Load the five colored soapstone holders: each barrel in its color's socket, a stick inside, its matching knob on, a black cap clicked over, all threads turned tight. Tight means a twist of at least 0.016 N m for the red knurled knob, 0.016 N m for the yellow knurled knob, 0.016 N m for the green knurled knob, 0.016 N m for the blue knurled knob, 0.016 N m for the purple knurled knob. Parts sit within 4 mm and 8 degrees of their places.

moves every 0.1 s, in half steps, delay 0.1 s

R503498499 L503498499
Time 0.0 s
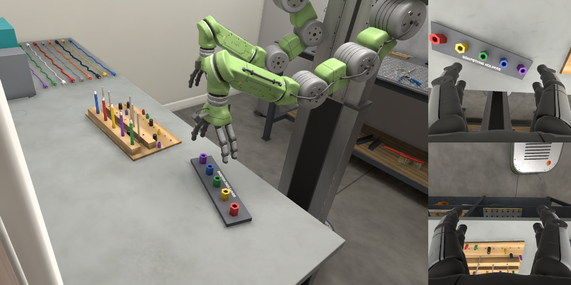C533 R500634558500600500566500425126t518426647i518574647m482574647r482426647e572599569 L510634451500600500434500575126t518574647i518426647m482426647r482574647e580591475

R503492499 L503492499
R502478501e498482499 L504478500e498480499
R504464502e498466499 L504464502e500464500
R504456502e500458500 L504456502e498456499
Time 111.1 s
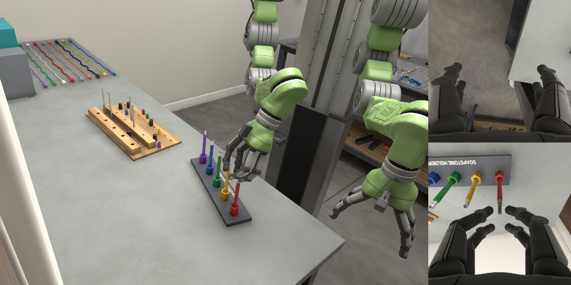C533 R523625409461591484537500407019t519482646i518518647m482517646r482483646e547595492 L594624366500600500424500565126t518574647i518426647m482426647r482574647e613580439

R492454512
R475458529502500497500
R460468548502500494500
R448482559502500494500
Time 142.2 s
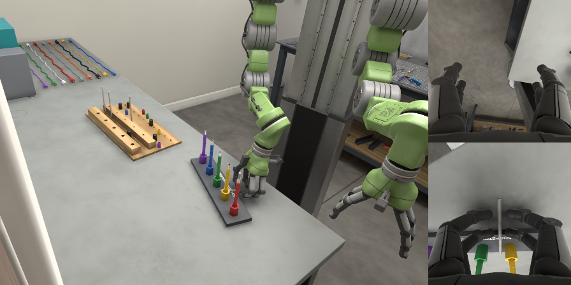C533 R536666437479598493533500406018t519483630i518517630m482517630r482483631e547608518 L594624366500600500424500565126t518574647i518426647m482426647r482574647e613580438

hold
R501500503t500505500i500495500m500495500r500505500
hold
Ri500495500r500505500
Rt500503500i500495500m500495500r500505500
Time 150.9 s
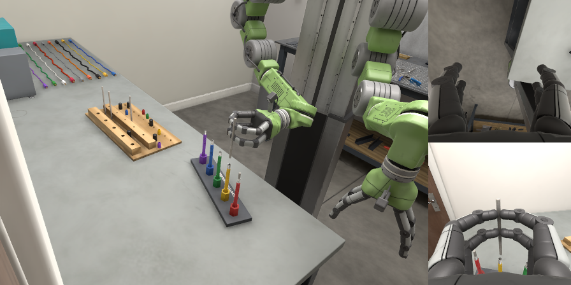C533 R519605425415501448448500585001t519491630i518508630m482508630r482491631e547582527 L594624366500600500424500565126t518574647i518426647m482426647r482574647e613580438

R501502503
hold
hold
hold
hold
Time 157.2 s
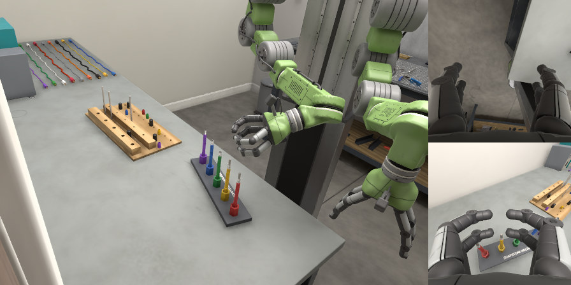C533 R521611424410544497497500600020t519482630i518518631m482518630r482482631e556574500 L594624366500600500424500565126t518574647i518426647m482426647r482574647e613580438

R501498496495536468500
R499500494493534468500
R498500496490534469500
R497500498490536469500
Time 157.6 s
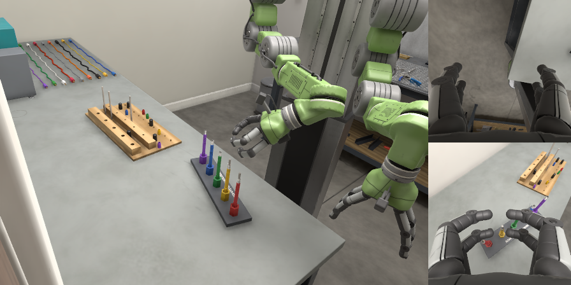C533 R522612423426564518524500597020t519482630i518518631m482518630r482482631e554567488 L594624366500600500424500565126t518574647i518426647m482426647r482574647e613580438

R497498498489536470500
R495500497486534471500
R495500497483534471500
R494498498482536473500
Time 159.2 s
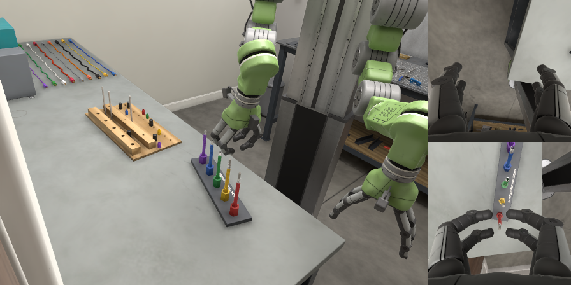C533 R521614420491598516585500552020t519482630i518518631m482518630r482482631e539564486 L594624366500600500424500565126t518574647i518426647m482426647r482574647e613580438

Rt500485512i500519514m500519514r500481514
Rt500465517i500540517m500540517r500460517
Rt500453512i500545512m500545512r500456512
Rt500460504i500538503m500538503r500463503
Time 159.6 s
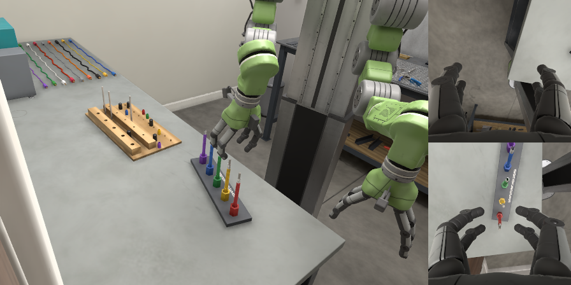C533 R521614420491598516585500553070t519458646i518544647m482544647r482455647e539564486 L594624366500600500424500565126t518574647i518426647m482426647r482574647e613580439

Rr500479498
Rt500491498
Ri500503499m500503499
R499500504t500502500i500499500m500499500r500500499
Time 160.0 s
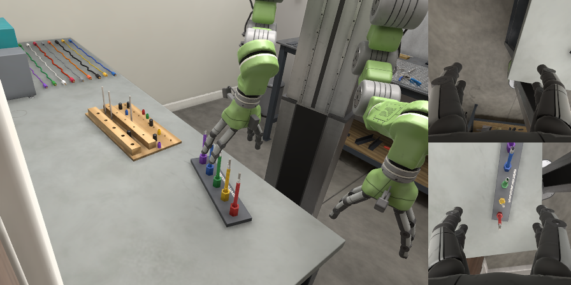C533 R521614420491598516585500553126t519427647i518573647m482573647r482427647e539564486 L594624366500600500424500565126t518574647i518426647m482426647r482574647e613580438

R492500512498504499500t500512500i500493500m500493500r500507500
R480500522498510499500t500514500i500489500m500488500r500512500
R462502542498520499500t500511500i500490500m500489500r500511500
R447504560498528499500t500507499i500490499m500490499r500511499
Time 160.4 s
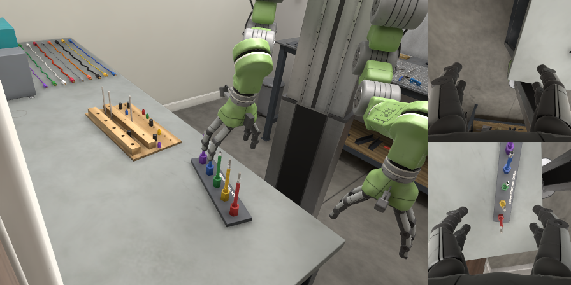C533 R518614423492599515588500548110t519438647i518565647m482564647r482436647e538564488 L594624366500600500424500565126t518574647i518426647m482426647r482574647e613580439

R432506575498534499500t500504500i500490500m500489500r500511500
R425508582497538501500t500504500i500490500m500489500r500511500
R422508585497540501500t500505500i500489500m500488500r500512500
R424506586497540501500t500507500i500489500m500489500r500512500
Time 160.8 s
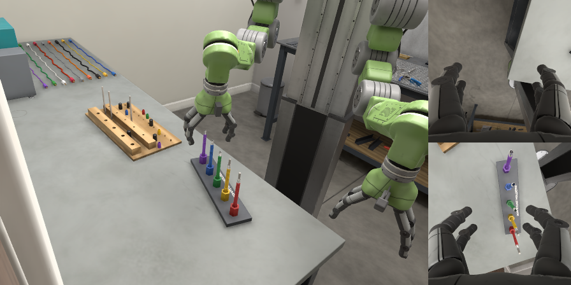C533 R502615439497599514597500523093t519444647i518553647m482551647r482449647e534568499 L594624366500600500424500565126t518574647i518426647m482426647r482574647e613580438

R424506586497540501500t500508500i500489500m500489500r500512500
R421508587497540501500t500508500i500489500m500488500r500512500
R421506587494540501500t500508500i500489500m500488500r500512500
R423506588493540503500t500508500i500488500m500488500r500512500
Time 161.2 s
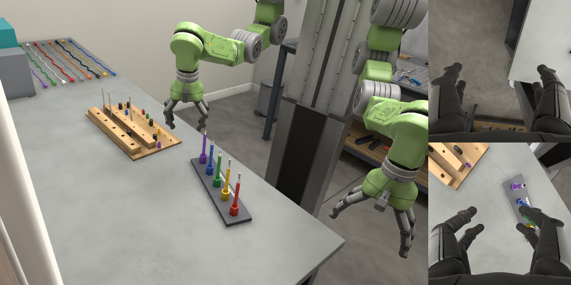C533 R488617455501599512600500496073t519453647i518542647m482540647r482461647e531571509 L594624366500600500424500565126t518574647i518426647m482426647r482574647e613580438

R423506588493538503500t500508500i500488500m500488500r500512500
R425508589491538503500t500511500i500487500m500488500r500512500
R425506589489540505500t500512500i500487500m500488500r500511500
R425506589488540507500t500512500i500494500m500494500r500506500
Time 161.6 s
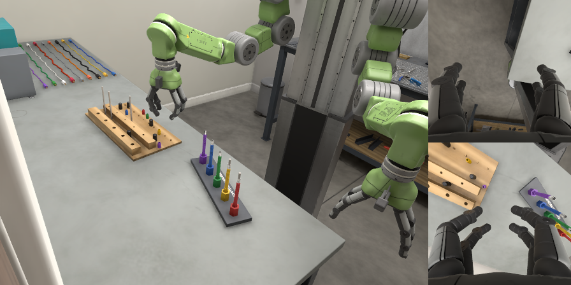C533 R469619477502600503593499463045t519465647i518526647m482524647r482477647e529575517 L594624366500600500424500565126t518574647i518426647m482426647r482574647e613580438

R426504590486540510500t500512500i500494500m500495500r500504500
R428504591487540513500t500509500i500498499m500498499
R428504591485540514500t500503499i500491498m500492498r500507498
R429504590483540518500t500501500i500498500m500499500r500501500
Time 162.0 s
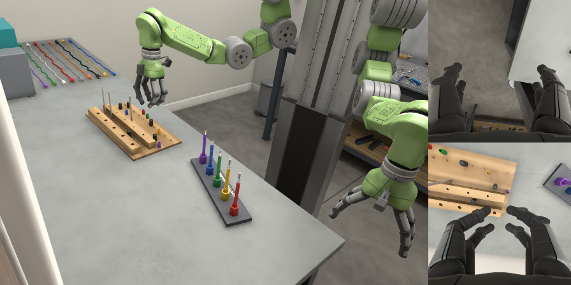C533 R452620496495600492577499437024t519479647i518519647m482518647r482482647e525581523 L594624366500600500424500565126t518574647i518426647m482426647r482574647e613580438

R432504589484538520500t500501500i500499500r500501500
R435504588485538521500t500505499i500496499m500497499r500505499
R438506584488536521500t500503500i500501500m500501500r500498500
R442510577488534521500i500497499m500497499r500502499
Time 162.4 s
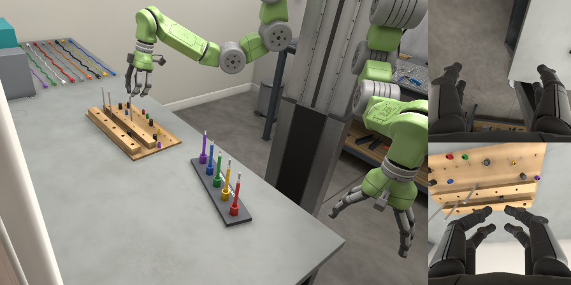C533 R436621515477596484556500417018t519481646i518515646m482515646r482486646e523588528 L594624366500600500424500565126t518574647i518426647m482426647r482574647e613580438

R451512564491530520500t500501501i500503501m500503501r500496501
R462514552494524515500
R477516530498514511500
R491518513498506506500
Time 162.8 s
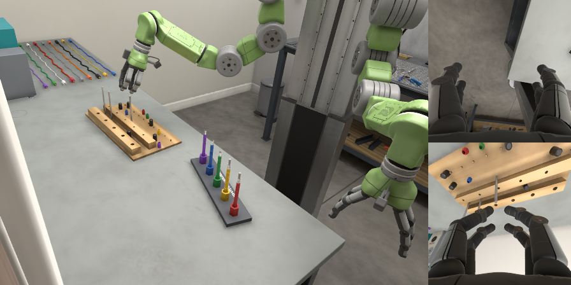C533 R426624528463591484538500407018t519483647i518517647m482517646r482483647e522592532 L594624366500600500424500565126t518574647i518426647m482426647r482574647e613580438

R499512504501502503500
hold
hold
hold
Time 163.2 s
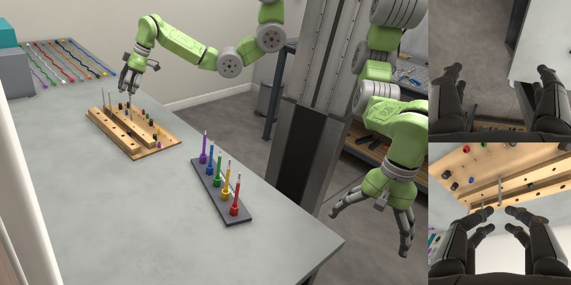C533 R425626529461591485536500407018t519483647i518517647m482517647r482483647e522593532 L594624366500600500424500565126t518574647i518426647m482426647r482574647e613580438

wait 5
R503498499
hold
R503500499
hold
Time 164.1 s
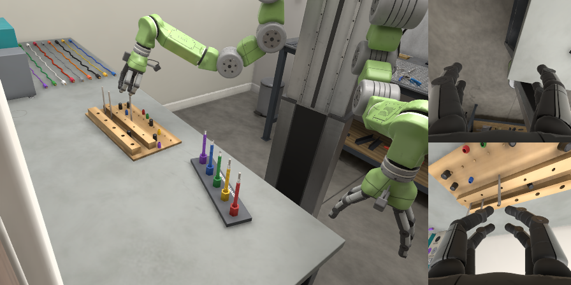C533 R425626529461591485536500407018t519483647i518517647m482517647r482483647e522593532 L594624366500600500424500565126t518574647i518426647m482426647r482574647e613580438

hold
R502506501
R502516501
R502526501
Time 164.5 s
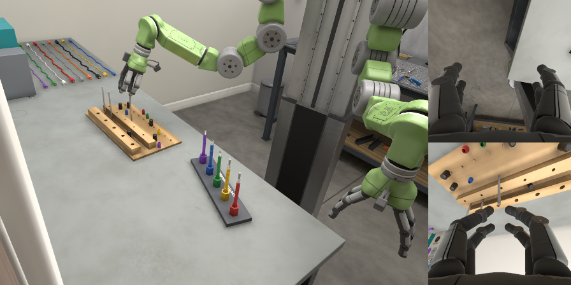C533 R425627529461591485536500407018t519483647i518517647m482517647r482483647e523594532 L594624366500600500424500565126t518574647i518426647m482426647r482574647e613580438

R502528501t500503500i500497500m500497500r500503500
R500524500t500505500i500495500m500495500r500505500
R502516501t500505500i500495500m500495500r500505500
R502508501t500505500i500494500m500495500r500506500
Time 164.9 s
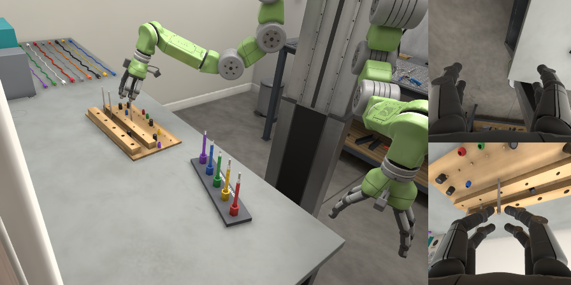C533 R425633529461591485536500407014t519485647i518515647m482515647r482485647e524595532 L594624366500600500424500565126t518574647i518426647m482426647r482574647e613580438

Rt500505500i500494500m500495500r500506500
Rt500505500i500494500m500495500r500506500
Ri500497500m500495500r500506500
Rt500500499i500499499m500494500r500505500
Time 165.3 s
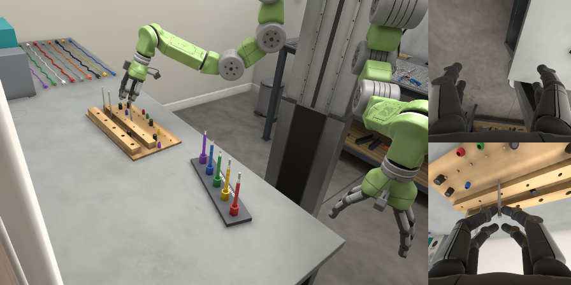C533 R425634529461591485536500407004t519490647i518510647m482510647r482490647e524595532 L594624366500600500424500565126t518574647i518426647m482426647r482574647e613580438

Rt500505498i500492497m500495498r500505498
Rt500509496i500486494m500490495r500510495
Rt500512495i500482492m500486492r500514492
R502496501
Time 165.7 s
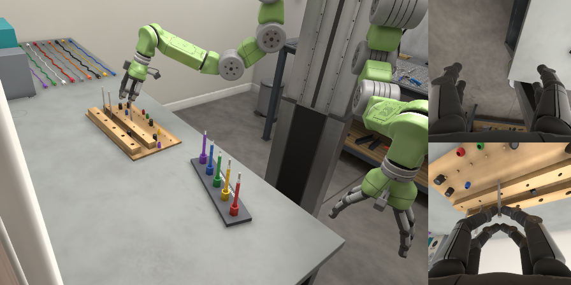C533 R425634529461591485536500407003t519491647i518510647m482507647r482494647e524595532 L594624366500600500424500565126t518574647i518426647m482426647r482574647e613580438

R502484501t500512495r500514493
R502470501
R502458501
R503452499
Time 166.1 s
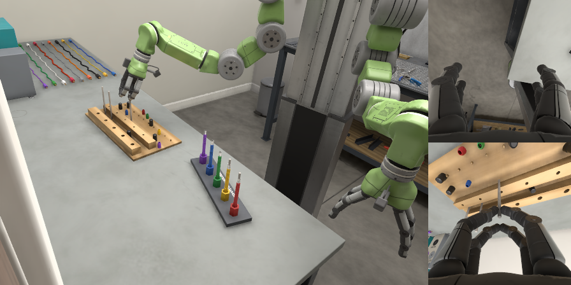C533 R425632529461591485536500407001t519492647i518509647m482506646r482495646e523595532 L594624366500600500424500565126t518574647i518426647m482426647r482574647e613580438

R507458490
R510466478
R519468458500498500500
R527470436
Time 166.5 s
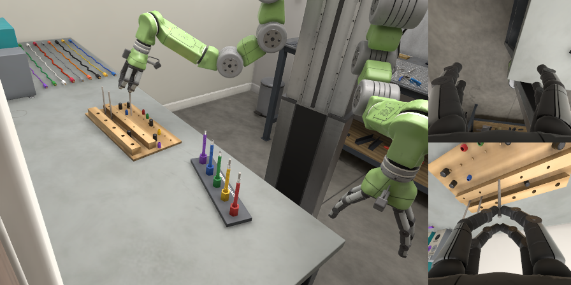C533 R426622526461591485536500407001t519492647i518509647m482506646r482495646e522593532 L594624366500600500424500565126t518574647i518426647m482426647r482574647e613580438

R531470422500496500500
R534474414
R538474409498496499500
R538474405498494499500
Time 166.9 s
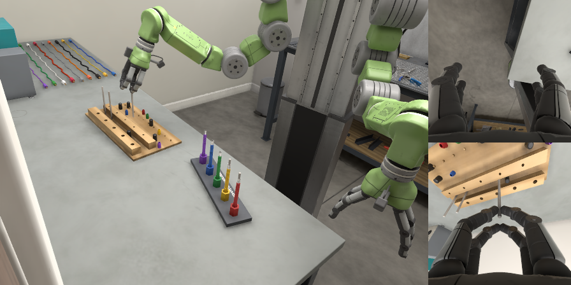C533 R431617512461591485538501408001t519492647i518509647m482506646r482495646e526592528 L594624366500600500424500565126t518574647i518426647m482426647r482574647e613580438

R543476406500494500500
R547476406499496502500
R554474411497496501500
R560474415498494499500
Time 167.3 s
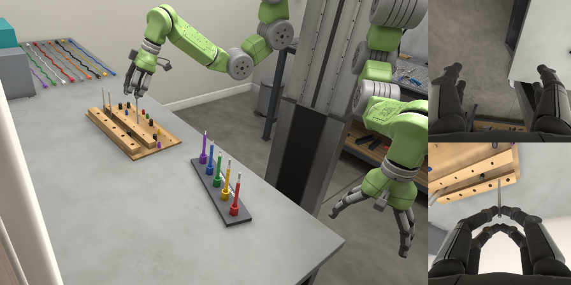C533 R441611489461591483541501409001t519492647i518509647m482506646r482495646e529591524 L594624366500600500424500565126t518574647i518426647m482426647r482574647e613580438

R567474420498494499500
R572474423498494499500
R577476429
R581474434498496499500
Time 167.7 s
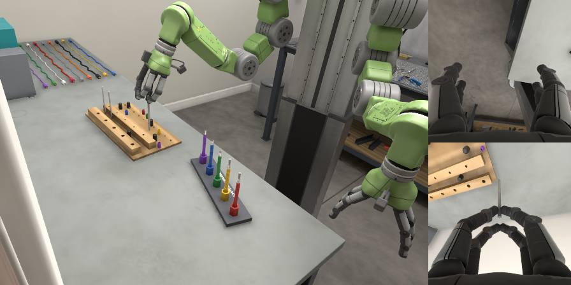C533 R456605470462591481545501411001t519492647i518509647m482506646r482495646e532590520 L594624366500600500424500565126t518574647i518426647m482426647r482574647e613580438

R588476442498494499500
R591478446500494500500
R592478451
R594478455498496499500
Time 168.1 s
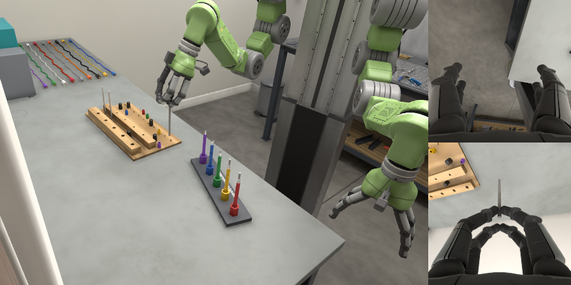C533 R474600456462590480548501412001t519492647i518509647m482506646r482495646e537588518 L594624366500600500424500565126t518574647i518426647m482426647r482574647e613580438

R595478456499494497500
R592480458
R586484459498496499500
R579488462498496499500
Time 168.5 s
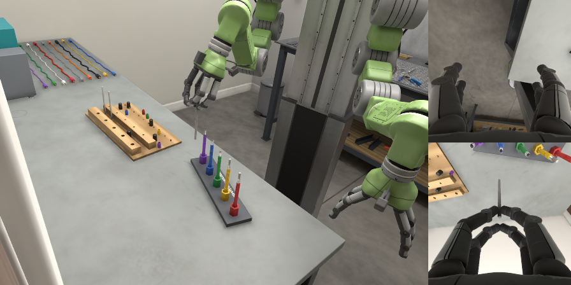C533 R495595446463591479550501413001t519492647i518509647m482506646r482495646e541585516 L594624366500600500424500565126t518574647i518426647m482426647r482574647e613580438

R566494470
R551502479501496498500
R530508489
R512512496
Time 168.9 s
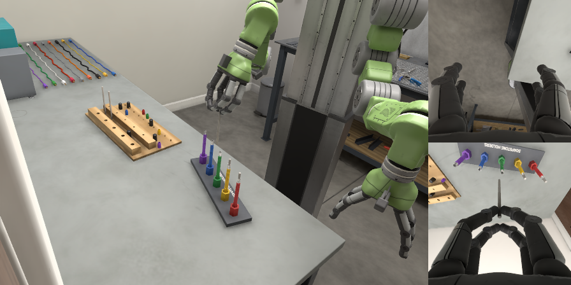C533 R509594439463590478552500414001t519492647i518509647m482506646r482495646e543583514 L594624366500600500424500565126t518574647i518426647m482426647r482574647e613580438

R503508502498500499500
hold
R501500503
hold
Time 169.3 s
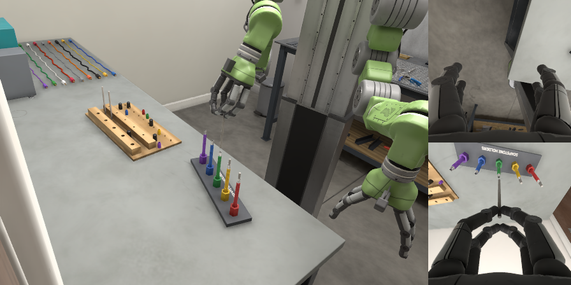C533 R511596438464591478552500415001t519492647i518509647m482506646r482495646e544584514 L594624366500600500424500565126t518574647i518426647m482426647r482574647e613580438

hold
hold
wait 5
R497500505
hold
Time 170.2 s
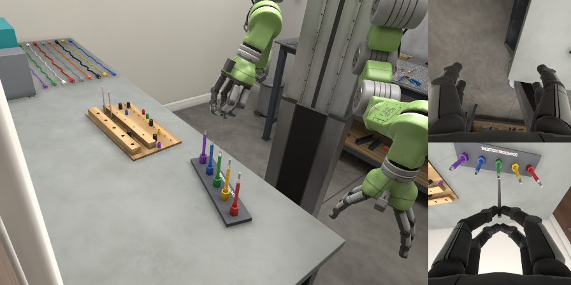C533 R512596438464591478552500415001t519492647i518509647m482506646r482495646e544584514 L594624366500600500424500565126t518574647i518426647m482426647r482574647e613580438

hold
R501498503
Re502488511
hold
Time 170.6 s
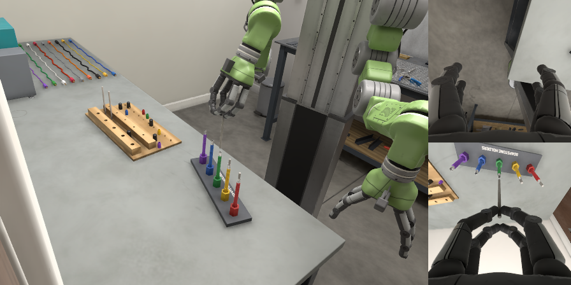C533 R511596438464591478552500415001t519492647i518509647m482506646r482495646e544584514 L594624366500600500424500565126t518574647i518426647m482426647r482574647e613580438

hold
hold
hold
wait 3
R502502504
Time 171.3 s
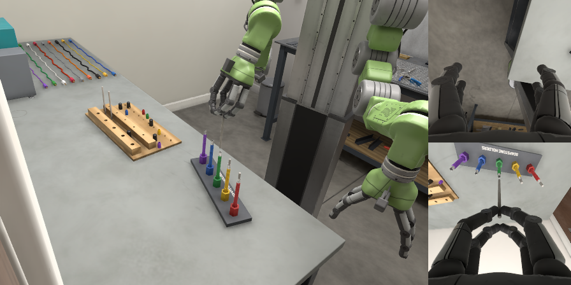C533 R511596438464591478552500415001t519492647i518509647m482506646r482495646e544584514 L594624366500600500424500565126t518574647i518426647m482426647r482574647e613580438

R502508504e502500508 Le500502500
R502510504
R502508504
R502504504
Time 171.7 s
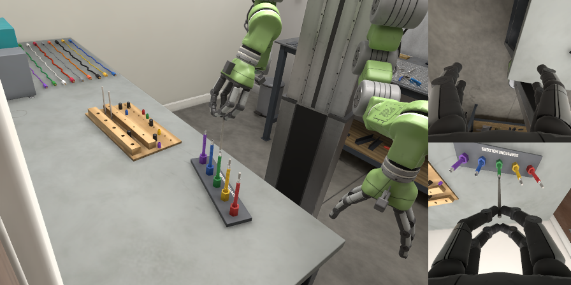C533 R512598438464591478552500415001t519492647i518509647m482506646r482495646e544584515 L594624366500600500424500565126t518574647i518426647m482426647r482574647e613580438

hold
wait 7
R501500503
R501502503
R501502503
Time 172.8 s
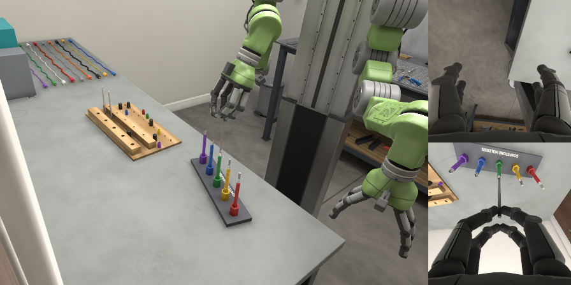C533 R512599438464591478552500415001t519492647i518509647m482506646r482495646e544584516 L594624366500600500424500565126t518574647i518426647m482426647r482574647e613580438

R501504503
R501506503
R501506503
R501506503
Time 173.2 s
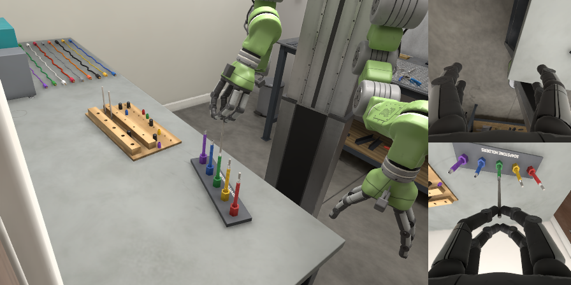C533 R512600438464591478552500415001t519492647i518509647m482506646r482495646e544585516 L594624366500600500424500565126t518574647i518426647m482426647r482574647e613580438

R501508503
hold
hold
hold
R499510504
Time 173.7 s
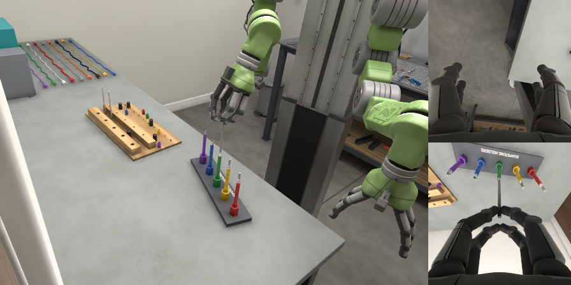C533 R512601438464591478552500415001t519492647i518509647m482506646r482495646e544586516 L594624366500600500424500565126t518574647i518426647m482426647r482574647e613580438

R498524503
R499536502
R501546503
R501550503
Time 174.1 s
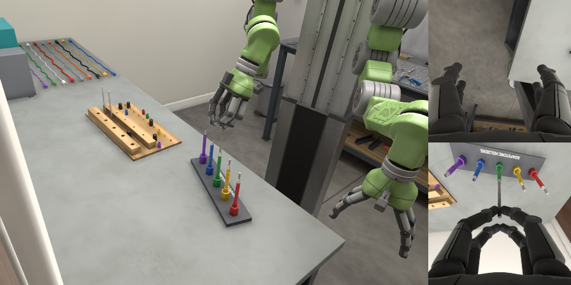C533 R512605438464591478552500415001t519492647i518509647m482506646r482495646e544589518 L594624366500600500424500565126t518574647i518426647m482426647r482574647e613580438

R499550502
R499550502t500512494i500484493
R501550503
R501544503
